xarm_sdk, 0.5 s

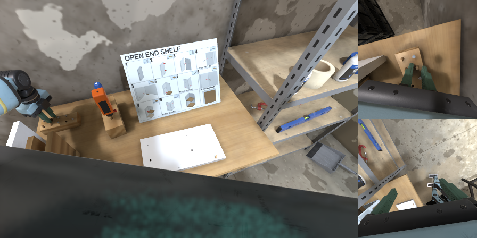R 359 -426 320, 0 -1 -100, -96 -27 1, 110. L 441 638 52, -1 0 -100, 100 1 -1, 21. Base. Head 9 53. Camera 95 11 627, 59 9 -80, 15 -99 0
right.set_servo_cartesian([359.1, -426.2, 320.5, 179.7, -0.5, -74.4])
right.set_gripper_position(850)
left.set_servo_cartesian([441.3, 637.9, 51.8, -179.2, -0.2, 90.4])
left.set_gripper_position(163)
base.move(0.0, 0.0, 0.0)
head.move(8.5, 53.2)

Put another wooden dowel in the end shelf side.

right.set_servo_cartesian([358.9, -426.2, 320.1, 179.7, -0.5, -74.4])
left.set_servo_cartesian([440.9, 638.1, 56.6, -179.2, -0.2, 90.4])
left.set_gripper_position(1)
